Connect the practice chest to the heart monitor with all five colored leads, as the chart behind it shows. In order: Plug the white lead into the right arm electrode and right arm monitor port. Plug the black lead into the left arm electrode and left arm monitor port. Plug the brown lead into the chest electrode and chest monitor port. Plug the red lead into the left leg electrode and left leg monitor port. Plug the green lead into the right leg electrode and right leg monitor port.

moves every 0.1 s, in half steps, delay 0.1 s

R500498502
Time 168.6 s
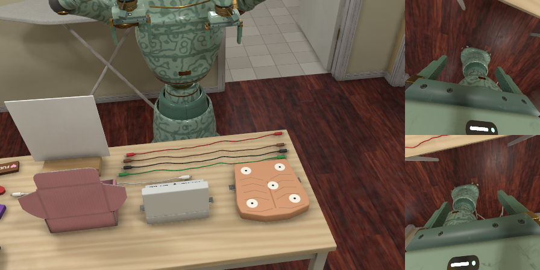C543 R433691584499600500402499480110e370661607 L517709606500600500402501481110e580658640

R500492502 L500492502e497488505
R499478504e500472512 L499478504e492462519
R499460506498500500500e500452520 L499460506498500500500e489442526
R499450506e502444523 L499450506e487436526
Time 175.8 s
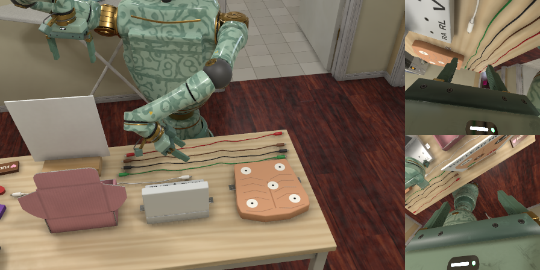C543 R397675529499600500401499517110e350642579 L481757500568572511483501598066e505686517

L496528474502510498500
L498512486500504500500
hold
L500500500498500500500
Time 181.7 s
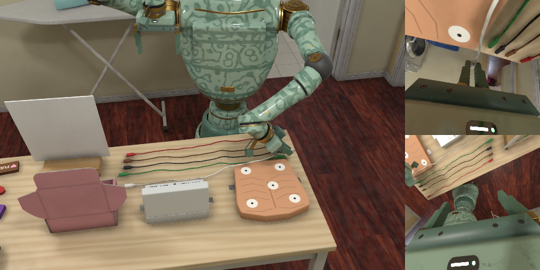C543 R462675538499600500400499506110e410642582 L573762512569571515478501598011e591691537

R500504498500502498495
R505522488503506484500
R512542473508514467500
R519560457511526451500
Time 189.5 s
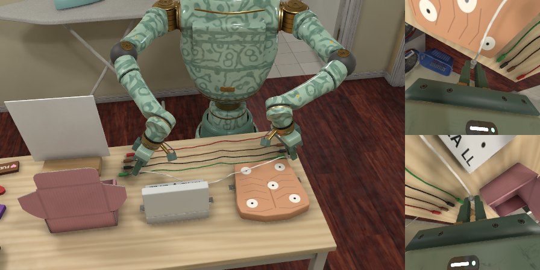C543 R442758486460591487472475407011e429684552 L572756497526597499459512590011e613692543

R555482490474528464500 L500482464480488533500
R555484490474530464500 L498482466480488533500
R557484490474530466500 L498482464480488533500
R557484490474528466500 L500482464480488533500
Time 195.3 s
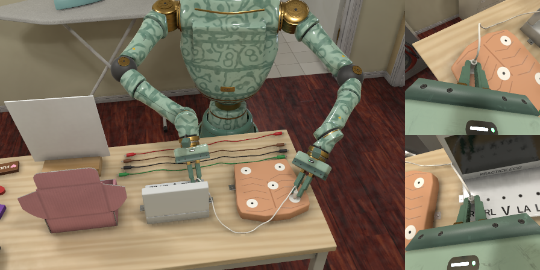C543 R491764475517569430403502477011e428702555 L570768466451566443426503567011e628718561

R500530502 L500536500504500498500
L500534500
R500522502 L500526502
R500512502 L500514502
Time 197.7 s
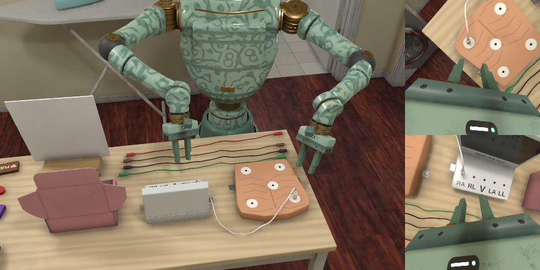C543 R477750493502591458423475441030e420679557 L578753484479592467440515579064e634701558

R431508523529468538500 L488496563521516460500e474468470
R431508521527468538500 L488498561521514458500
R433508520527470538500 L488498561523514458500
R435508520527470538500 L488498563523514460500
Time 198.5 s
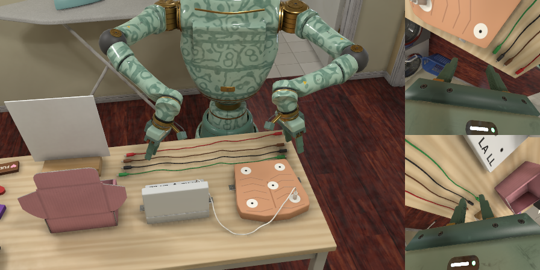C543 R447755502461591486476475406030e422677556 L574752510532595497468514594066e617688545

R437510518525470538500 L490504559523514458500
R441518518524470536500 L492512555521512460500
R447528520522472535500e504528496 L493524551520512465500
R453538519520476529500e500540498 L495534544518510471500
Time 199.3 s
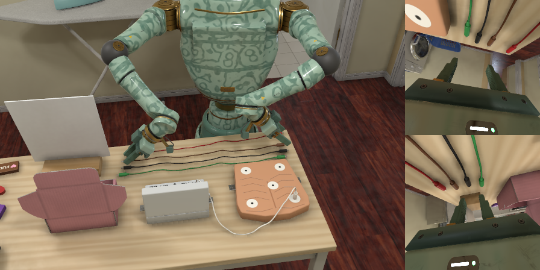C543 R427766509430571490514500401030e421688556 L571760529570571510487500599066e595687537

L500500502500500500500
R502498502
R500500502
L500500502
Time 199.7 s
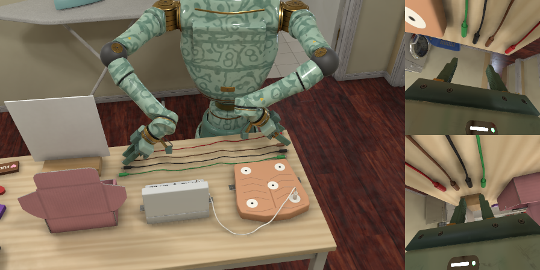C543 R426766509430571489515500401030e421688556 L571761529570571510487500599066e595687537

hold
L500502502
hold
hold
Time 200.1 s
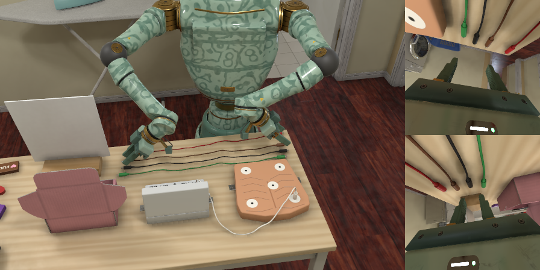C543 R426767509430571489515500401030e421688556 L571761529570571510487500599066e595687537

hold
R502506502500500500492 L500508500500500500460
R502514502500502500500 L500520500500500500460
R504524500 L498536502500502500460
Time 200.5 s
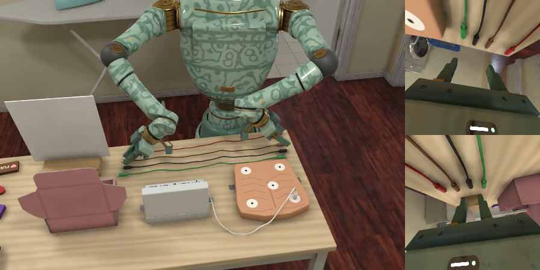C543 R426768509430571490514500401022e421689556 L571763529570571510487500599037e594689537

R504530500500502502500 L498548502500502500486
R504530502 L500548500
R502524502 L500544500
R500518502 L500536500e500536506
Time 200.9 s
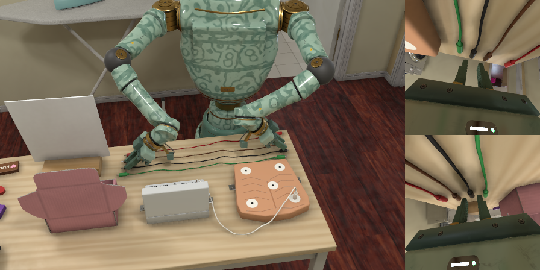C543 R427774509429570491513500401022e424694555 L571773529570571509487500599023e593697538

R500514502 L500526502e502530506
R500510500 L500516502
R500506500 L500508500
hold
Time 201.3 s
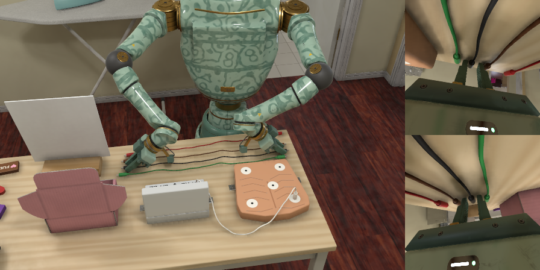C543 R427776509429570491513500401022e424695555 L571777530570571509487500599022e593702539

hold
R500504500500500498478 L500502500500500500478
hold
R500504502
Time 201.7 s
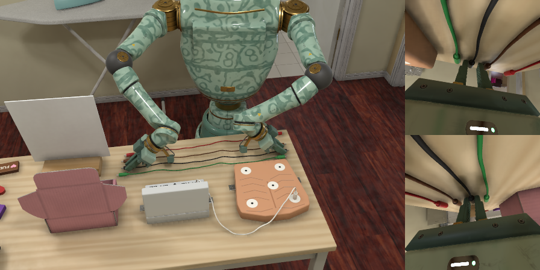C543 R427776509430570490513499401012e424695555 L571777530571570509487500599012e593702539

hold
R500500502 L500498500
R500492502 L500492500
R502478500498504494500 L498476498496500506500
R506460496493510488500 L495458492493496513500
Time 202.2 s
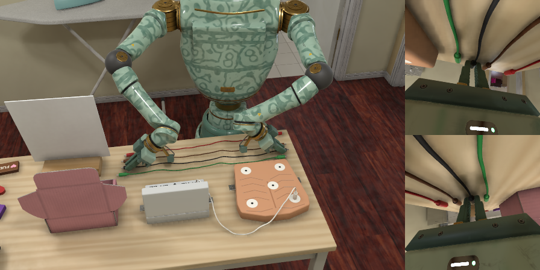C543 R427775509431572490512499401011e423694555 L571775529569572508488500599012e594700538

R512452493487518481500 L493446484489492521500
R515450487480524471500 L488440477486488529500
R519452483476528466500 L482440465482486535500
R521454481476530464500 L477448455480484537500
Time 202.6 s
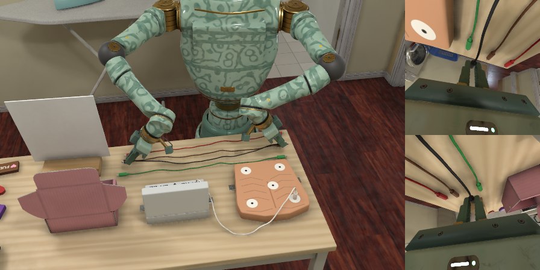C543 R430764506445583490494484401011e417687559 L568763524552585505479507597012e605691540

R526460476476530464500 L472462446479484540500e547506517
R530466468474530464500 L468474438479486540500
R536474466474530464500 L465482432479486540500
R538478463474528464500 L465484430479484542500
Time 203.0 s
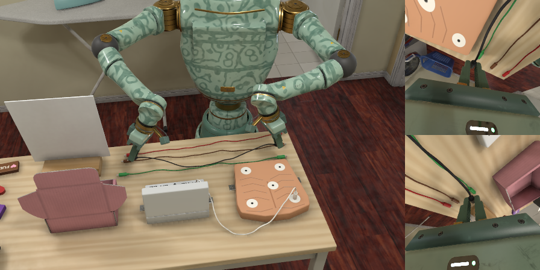C543 R437756499466593484466472410011e412684562 L561756510525597495464514592012e612693543

R540478461474528464500 L465484430479484542500
R540478461476530466500 L463484430479486540500
R540480461476530464500 L463484428477486540500
R540480461474530464500 L463484428477484542500
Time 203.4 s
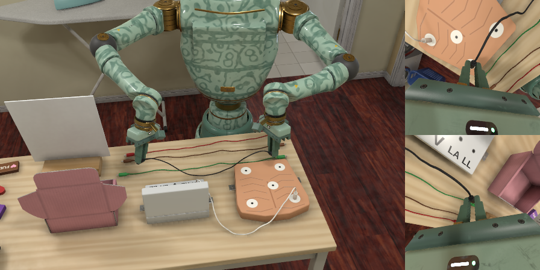C543 R446751490487595471439470427011e411684563 L553753495497598481450515585012e615699545

R540478461474530464500 L463484430479484542500
R542478461474528464500 L463484430479484542500
R540482461474528466500 L461484430477484542500
R539486459474530466500 L461486430477484540500
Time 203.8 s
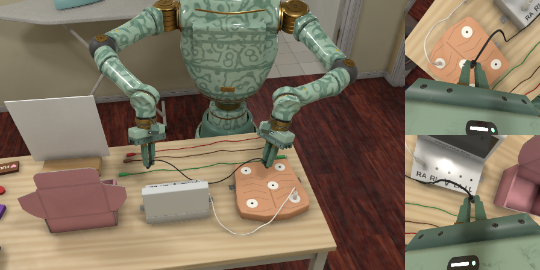C543 R454747482504589454418477448011e410687564 L545749479471589464436510576012e615705546

R539496459474530464500 L461494432479486540500
R539508457472530464500 L463508432480486537500
R534526464474526468500e510534495 L468528440484488529500
R526542474480520475500e512542497 L475550456489492521500
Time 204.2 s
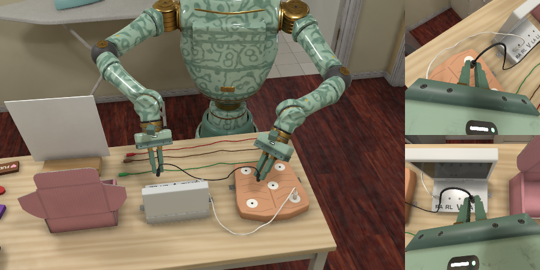C543 R462748473515576436405494471011e411693564 L538751465455573449427502568012e610713547

R517550487487514483500e510546501 L482558475493496513500
R508554499493508492500 L491556491
R502544506496502498500 L496544500
R500526504 L498526502
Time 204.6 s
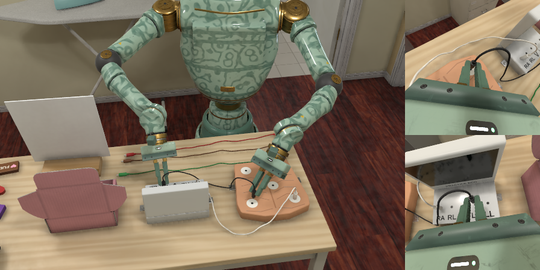C543 R465759471516570431403500477011e413701564 L536762461451569446426500567012e606719548

R498512502 L500512502
hold
hold
hold
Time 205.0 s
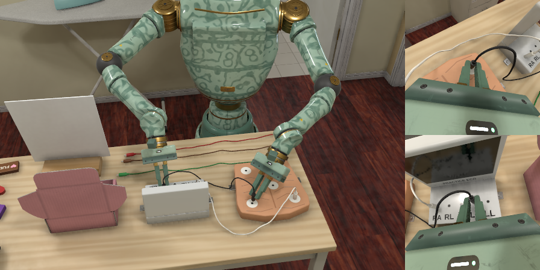C543 R465760471516570431403500477011e413702564 L536763461452569446426500567012e605719548

hold
hold
hold
hold
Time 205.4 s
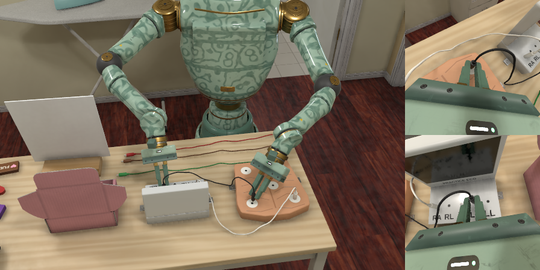C543 R465760471516570431403500477011e413702564 L536764461452569446426500567012e605719548

hold
L500496500
hold
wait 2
R500502502 L498504502498500498500
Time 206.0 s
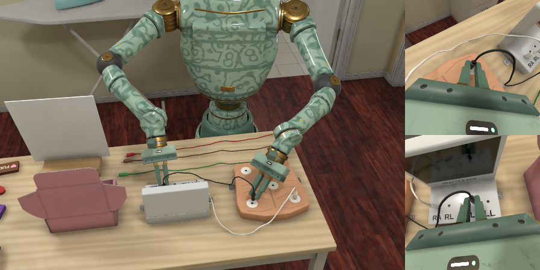C543 R465760471516570431403500477011e413702564 L536763461452569446426500567012e605719548

R498506504502500498500 L496508502
R498508502 L498508502500500498500
R498508502 L500508502
R502508502 L500510502
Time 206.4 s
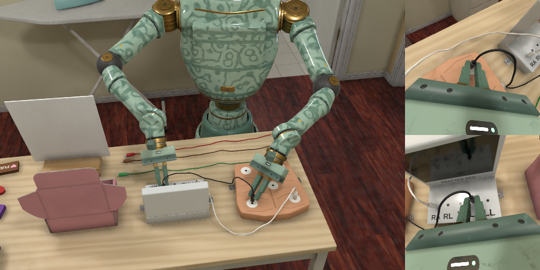C543 R464762472517571432403501477011e413703565 L535765461452570446426502567012e604720548

R500508500 L500512502
R500508500 L500510500
R500510500 L500508500
hold
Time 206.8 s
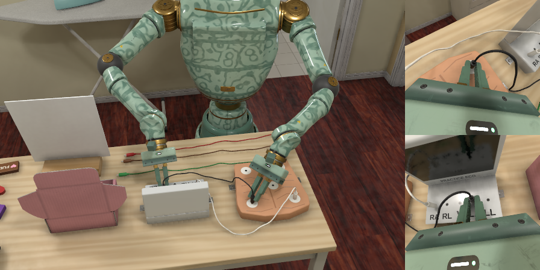C543 R464763472517570431403501477011e414704564 L535766461452569446426502567012e604721549

hold
L500506500
hold
L500508500
R500512500 L500514500
R500520500 L500522502
R500526500 L500528502
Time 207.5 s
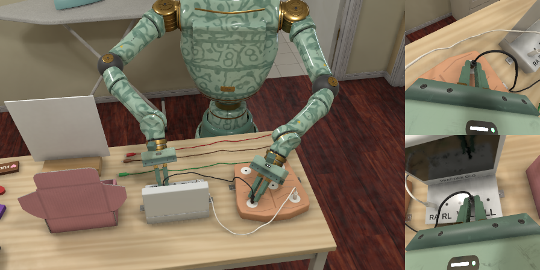C543 R464764472517570431403501477011e414705565 L535767461452569445426502567012e604721549

R500528500 L500534500
R500524502
R500522500 L498524500
R500512500 L500512502
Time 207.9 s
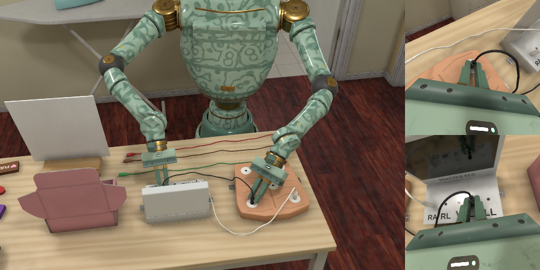C543 R464765472517569430403501477011e414706565 L535768461452568444426502567012e603722549

R500502500 L500500502
R500500502 L500496502
hold
hold
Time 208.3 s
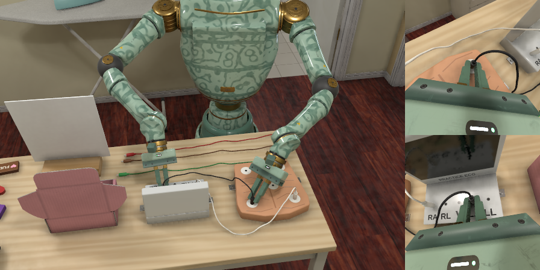C543 R464765471517571431403501477011e414705565 L535768461453569446426502567012e604721549

R500500502500500500511 L500496502500500500510
hold
hold
hold
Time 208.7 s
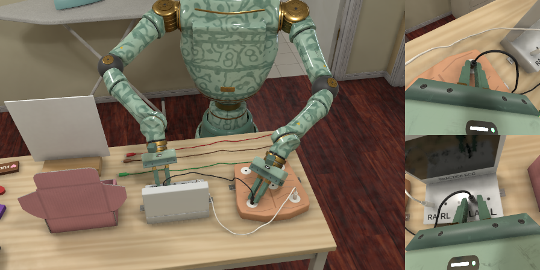C543 R465765472517571431403501477022e414705565 L535768461453570446426502567012e604721549

hold
hold
R498494504 L502496504
R497488510 L507490508
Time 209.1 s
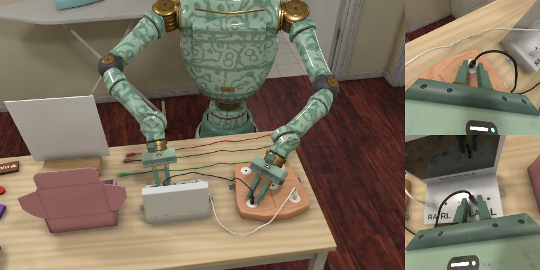C543 R465765472517571431403501477022e413705565 L535768461453569446426502567022e604721549

R495478518502498504500 L513480515500500498500
R492468529505494508500 L520470525504502494500
R489462539511488515500e476456508 L526460534507506486500
R487460541518480525500e484444501 L531454542512510475500
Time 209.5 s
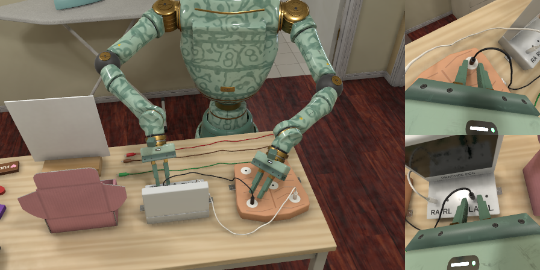C543 R463759476516573433403497474022e409699567 L539763465455572448427503568022e611718550

R485462541522472531500e492442497 L533456548518512469500
R481464541526470534500 L534462554522514462500
R477470542526470536515 L534476562521516460522
R475478540526468536500 L531490568523516460500
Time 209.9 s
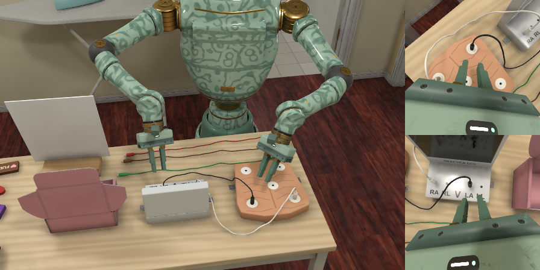C543 R459752485508585449413481454022e408688566 L546754476470587461435511575022e615708547

R471492540526468536500 L529500572523514460500
R464502538527470538500 L527504572523514458500
R460508537527470538500 L527508574523516458500
R460508535526470536500 L525508575523516460500
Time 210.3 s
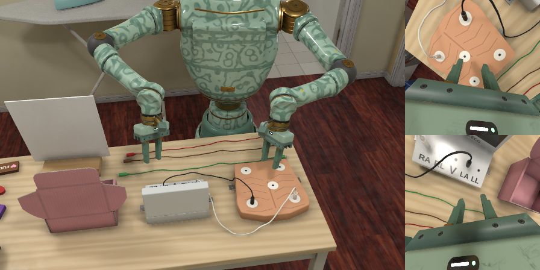C543 R452751494493594465434470432037e409683565 L552754491494597478447516584044e614701545

R460510537526470536500 L527508574523516460500
R460510537527470538500 L527506574523516458500
R460510537527470538500 L525506575521514458500
R460508535524470536500 L527508574521514458500
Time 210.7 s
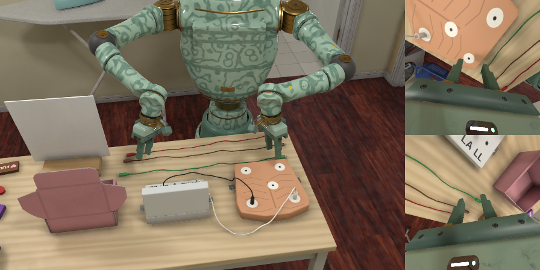C543 R443754501472594480460470413037e412681563 L558755507521597493462515591044e610695542

R462508535524470536500 L527508574523516458500
R462510535524470536500 L527506574523514460500
R464514534524470536500 L525510573523514460500
R468520532524472536500 L525518569521514460500
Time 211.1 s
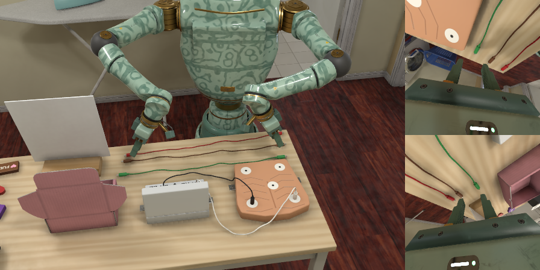C543 R435756509451586487489480403037e414681561 L564757522548587504476509597044e603688539

R470528530524474534500 L522528559520512465500
R474534530520476531500 L519538551516510471500
R478534528516480523500 L515538541511506481500
R483528521511488515500 L512528529505502492500
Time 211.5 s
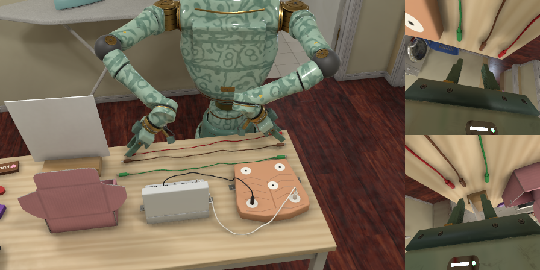C543 R429763515433574489512496401037e417685559 L568764534568573509486501599044e594690537

R491518513 L507516516
R496508506500498502500 L503508508
L500502502500500500500
hold
